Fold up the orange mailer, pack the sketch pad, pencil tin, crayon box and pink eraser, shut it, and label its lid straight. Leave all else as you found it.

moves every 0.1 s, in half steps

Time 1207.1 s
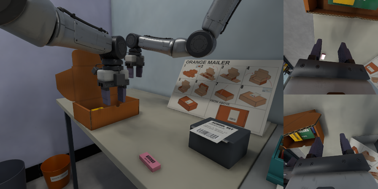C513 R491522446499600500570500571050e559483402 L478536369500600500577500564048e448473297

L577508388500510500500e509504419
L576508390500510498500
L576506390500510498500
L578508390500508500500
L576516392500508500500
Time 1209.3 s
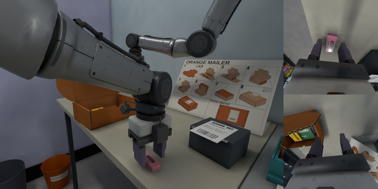C513 R491522446499600500570500571050e559483402 L505561330500600500585500553048e461478271

L500514500500500500474
hold
L502502500
hold
hold
hold
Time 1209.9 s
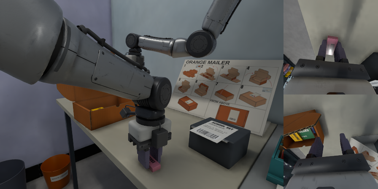C513 R491522446499600500570500571050e559483402 L506563330500600500585500553024e462479272

L498494500
L493454506e479488497
L487408516e464478495
L480386528500498500500e461478500
L476392543500496500500e467484515
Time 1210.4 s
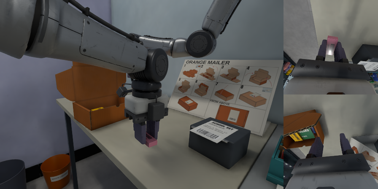C513 R490522446499600500570500571050e559483402 L503545334500600500584500554024e456475271

L472418569500494500500e475496539
L464446596500492500500e485504564
L460474611500492500500e493512580
L459490615500492500500e497512587
L459500615500492500500e502510588
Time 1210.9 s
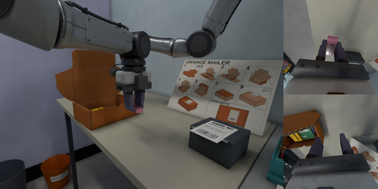C513 R491522446499600500570500571050e559483402 L493535359500600500580500560024e453476287

L459500615500492500500e504504590
L461500615500492500500e506500591
L461498615500490500500
L459498615500492500500
L459498615502492500500
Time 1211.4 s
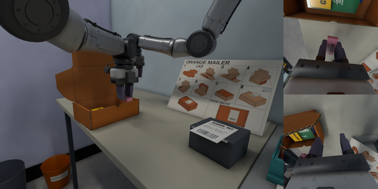C513 R491522446499600500570500571050e559483402 L483535388501600499576500565024e455476310

L458500614502492500500
L458506612500492502500
L452522605500492502500
L450536589500492502500
L465530550
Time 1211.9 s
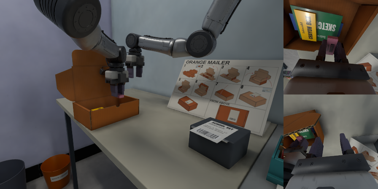C513 R491522446499600500570500571050e559483402 L471540414500600499571500571024e461471335

L488512517502498500500
hold
hold
hold
hold
L500502498
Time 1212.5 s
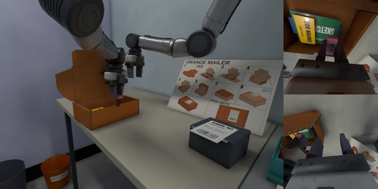C513 R491522446499600500570500571050e559483402 L471541415501600500571499571024e462471337

hold
hold
hold
L500526500e506498509
L500550500
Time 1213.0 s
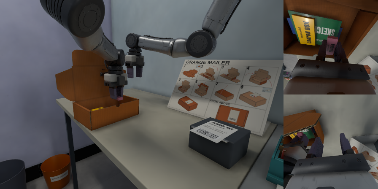C513 R490522446499600500570500571050e559483402 L471545415501600500570500571024e463471338

L500564500
L500560500
L500544498
L500526498500500500513
L500512500
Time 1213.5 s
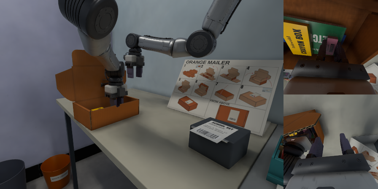C513 R491522446499600500570500571050e559483402 L471556415501600500570499571025e470471342

hold
hold
hold
L500500500
R500498500500496500500 L500492500500500500512
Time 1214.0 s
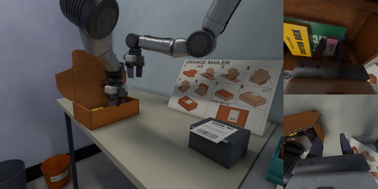C513 R491522446499600500570500571050e559483402 L471556415501600500571499571042e470471343

R498486500499478502500 L498456500
R498472499499458504500 L498416499500504502500
R496466499500448506500 L485394491502520501500e429488456
R495466497500446506500 L477396481504540499500e420480454
R495466497500446506500 L456410466506556499500e414474445
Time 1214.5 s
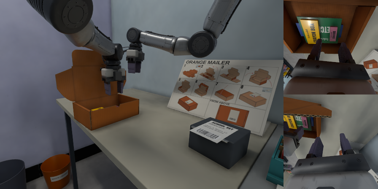C513 R490515445495600499538503592050e562482406 L467535412500600503582498557049e457469334

R493466498500444508500 L441424453508562500500e412470436
R490468500500444508500 L430436443508566500500
R484470504500446506500 L425442440506566500500
R479476507500446506500 L425444440506564500500
R474482511500446506500 L425446440508564498500
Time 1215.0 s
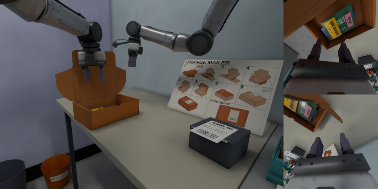C513 R486507446490599495489504599050e564479415 L450519398503600509600497503049e436460316

R472492513500446506500 L425448440508564498500
R469498516500446506500 L422450443506564500500
R469502516500446508500 L414454462506566500500
R469502516500446508500 L405466485508566500500
R471504516500446506500 L403482516508564500500
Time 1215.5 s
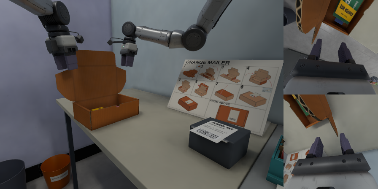C513 R478507450488599490444502583050e560473424 L428508388510599512585498448049e423447303

R473504515500450506500 L410496537508560500500
R482502511501468504500 L445500534504540501500
R495500503500486502500 L479500514
L500502498500504500500
R501502498
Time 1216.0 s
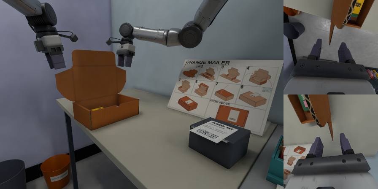C513 R475508451488598487429501570050e556470427 L418507393513598512570500429049e422444309

hold
L500500502
hold
R498514499500500500480 L504516501500500500480
R493542496 L508544506500498500500
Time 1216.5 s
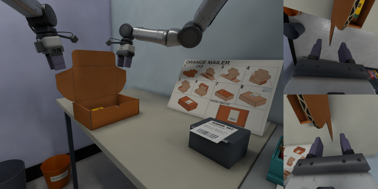C513 R475508452488598487429500570050e556470427 L418508393513598512571500429049e423444309

R492564492500500500464 L510564508500498500464
R494566491 L510566508
R496548493500500500460 L505546505500500500460
R497522497500500500466 L503522503500500500460
L499504502500500502500
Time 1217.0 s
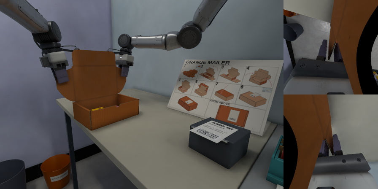C513 R473521450488598487429501570012e554471424 L420521395513598512571500430018e427450313

hold
R500500500
hold
hold
hold
R503500497500514500500 L503500497500486500500e496496493
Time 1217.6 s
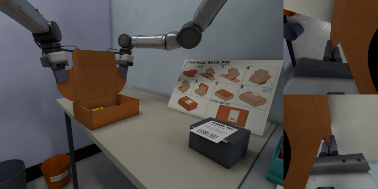C513 R473521450488598487429501570002e554471424 L420521395512599512571500430002e427450313

R510500489500540500500 L512500491500460500500
R514500480500564502500 L521500486500438500500
R514502472502574501500 L527500483502426501500
R511502470503578503500 L530502486504422501500
R509502469501578504500 L531502492504420501500
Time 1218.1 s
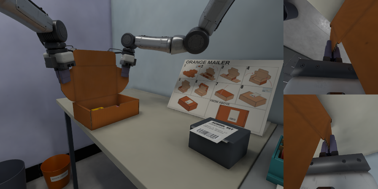C513 R476521445482598497473498596002e560478415 L425521392503598518597502474002e428453305

R506502467501578504500 L532502496504420501500
R500502467501578506500e498526426 L531502500506422500500
R496504468502580508500 L532502502506422500500
R494504467500578508500 L531504507509422502500
R494506468503576512500 L531506509513424503500
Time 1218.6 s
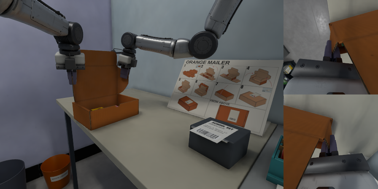C513 R477522437479597512542498591002e560484397 L433522392488597520591502542002e434461302

R494508468504572517500 L531508509516428504500
R498514468510558524500 L531514500523442511500e538538486
R507522469520538532500 L529522491532460521500
R515528471528520536500 L529528483536480528500
R522532474532506537500 L528530479535492532500
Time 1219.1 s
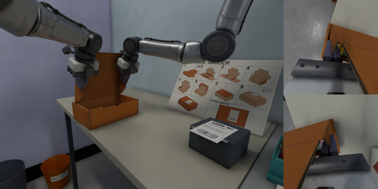C513 R478526430467587535577503564002e567489379 L440526391464587533564497577002e445471296

R522532480533498533500 L522530480531500533500
R519532485531492525500 L514528482524508531500
R514526490527486516500 L507522486515514527500
R510518498522482507500 L500514490505518521500
R506510500515484500516 L499506494500514515500
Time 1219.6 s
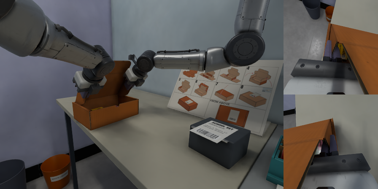C513 R482532427448568552571501571002e581491373 L443532387448568552570500571002e452476287

hold
L500500498
hold
hold
hold
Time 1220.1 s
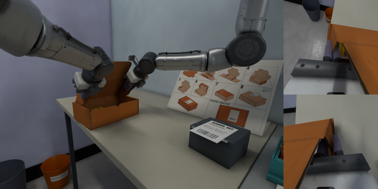C513 R482533427446567551568499573018e583491374 L443533386448567552572502569002e451475286

R510486491 L500500500
R527462475
R541442459501496498500
R542434452500492494500
R529432450500476484540
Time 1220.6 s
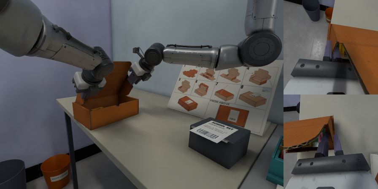C513 R489522420446568550566497575018e591491369 L443532386448567552572502569002e451475286

R513432443501454471540e527500557
R499432440500436461540
R495434439499430455540
R491432438499430455540
R491432438499430455500
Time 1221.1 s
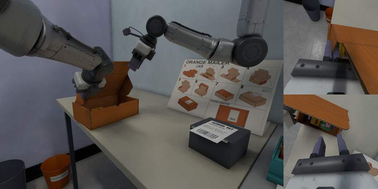C513 R490505405452585524518483597040e590491386 L443533386448567552572502569002e451475286

R478440452499428455500
R455454478499428455500
R435470506501430454500
R426484525501430454500
R424494535499436457500
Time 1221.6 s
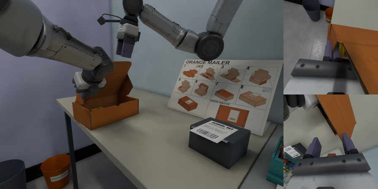C513 R479495400482598503452489587063e562483405 L443533386448567552572502569002e451475286

R423500540499446463500
R433516535498462476500
R450546531500482490500
R472554521 L500500500500500502516
R488532509
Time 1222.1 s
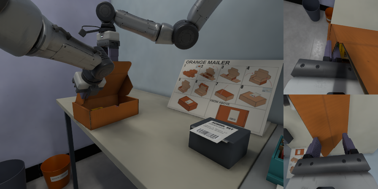C513 R464502409501600500429501570062e544472412 L443532386448567552572503569002e451475287

hold
L500500500502500500500
L500500500
hold
L505492497e493496498
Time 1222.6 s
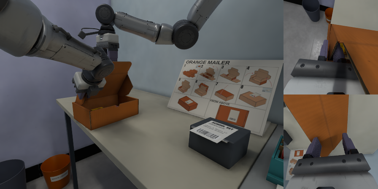C513 R464503409500600500429500570062e544472412 L443532386448567553572502569018e451475286

L513482486e491494488
L519472479498508509500
L523468478497520521500
L521468478495534538500
L521470478494546551500
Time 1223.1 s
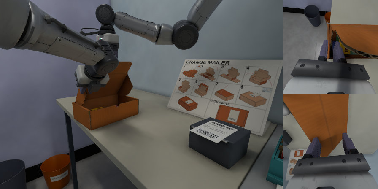C513 R464503409500600500429500570062e544472412 L447526382446560558579514559018e449473281

L518478473492552558482
L511490468492552560500e473470468
L502504468492554558500
L495518472492554558500
L492528477492554558500
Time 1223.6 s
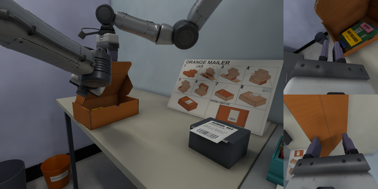C513 R464503409500600500429500570062e544472412 L449524375453538579578560517011e443466273

L494534483494554559500
L495534495494554559500
L498536509492554558500e482492527
L499534521492552558500e480494542
L503532528492552558500e482494550
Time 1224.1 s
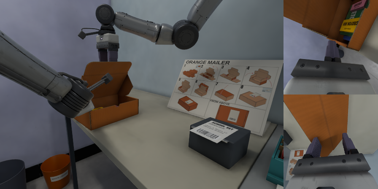C513 R464503409500600500429500570062e544472412 L448533374479526594537591483000e439464277

L506530533493548553500
L505528536494540543500
L503522528497526528500
L501512512497512513500
L502504501
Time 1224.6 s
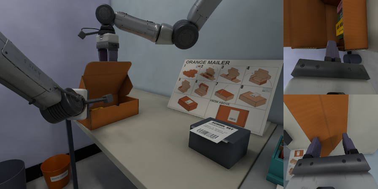C513 R464503409500600500429500570062e544472412 L449539381499526597500597474000e437464287

hold
hold
L499506527
L498512550
L500514549
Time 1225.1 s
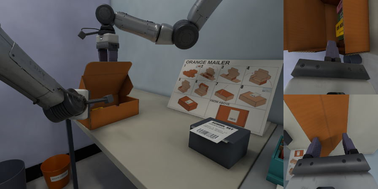C513 R464503409500600500429500570062e544472412 L449541386499526596500596474000e438465292

L500518525
R500502500 L500520502
R501504498 L502516500
R508516492 L502514500
R516528483
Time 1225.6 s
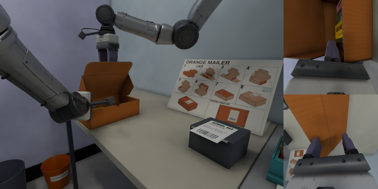C513 R464504409500600500429500570062e545472411 L449543389499526597499597474000e440467295

R520540483
R517546487
R516554490
R515556492502500500500
R504552501
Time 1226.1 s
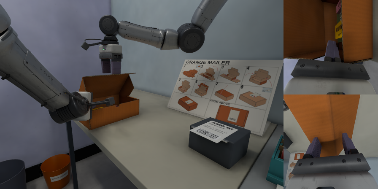C513 R468514405500600499429501570062e549476409 L449543389499526597499597474000e440467296

R495548512
R488542517
R484532520503500503486
R486520520514500513500
R489512515522498521476
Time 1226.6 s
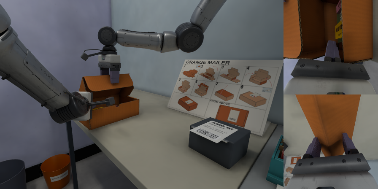C513 R465523408498600502429497570063e548476408 L449543389499526597499597474000e440467295

R493506512525498525500
R492504510522500523500
R494502508514500515500
hold
hold
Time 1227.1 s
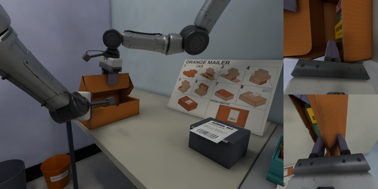C513 R463524409483597516431477568040e553478408 L449543389498526597498597474000e440467295

hold
L502500501499504496500
L501490498499508496500
L500486477500508498500
R500502502503500503497 L500484451500504500524
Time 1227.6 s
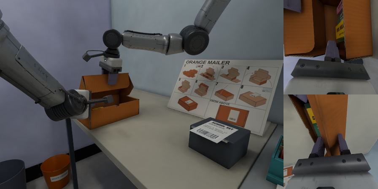C513 R463523410483597516431477568040e552478408 L449541387503527596498596474000e438465294

R509512496511504512500 L507486420
R520524489521508519509 L518486407
R526538481527506524500 L543490409502502500500
R526544481530502528500 L569494421500506502500
R522548482530500528500 L586496433501512504500
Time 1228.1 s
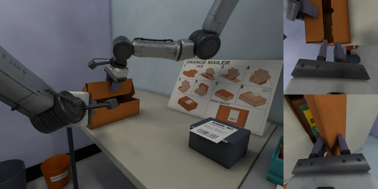C513 R467530406466587536440451563040e562483405 L459538365505527596497596473024e436461277

R519548485527502526506 L587498437500514506500
R515544486521500519500 L590500438500516506500
R513538486513500511507 L590500438500516506500
R516530483489500490500 L590498438499516504500e512502474
R518520481468500471505 L590498438499516504500
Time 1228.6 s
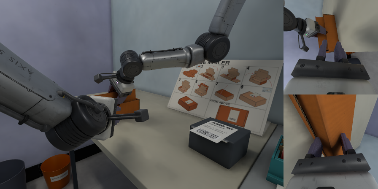C513 R471539402461582541444443560059e568486400 L482538349517528595488596474024e440461268

R516514483460500463500 L590498438500516506500
R515516484462500464500 L592500438500516506500
R513518486465500468500 L591500436498516507500
R510518491470500470500 L589500436498516507500
R505516497476500477500 L590500438500516506500
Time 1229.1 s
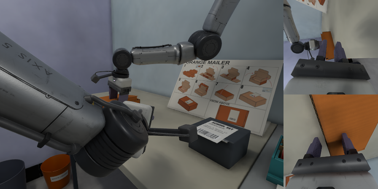C513 R474543399487598513433482571060e561484401 L505538333528531591479594475024e445463261

R503516497482500484503 L593500442499516504500
R502518500 L598502448499516504500
R500518500497500497500 L601506458500516506500
R500514500 L606512480500516506500
R500508500 L600514497497514505500
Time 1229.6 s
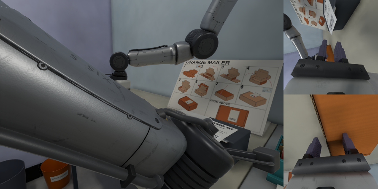C513 R475546399492599507432489572062e558483401 L531539323538533586471593478024e456469257

L563510505499508502500
L523504500
hold
hold
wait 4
L498500499
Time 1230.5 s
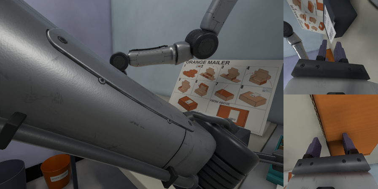C513 R474546399492599508432489572062e558483401 L536540324540533585470593478024e460472258

hold
hold
hold
L510512524505502495500
L518522547509502487490
L522516554511500487500
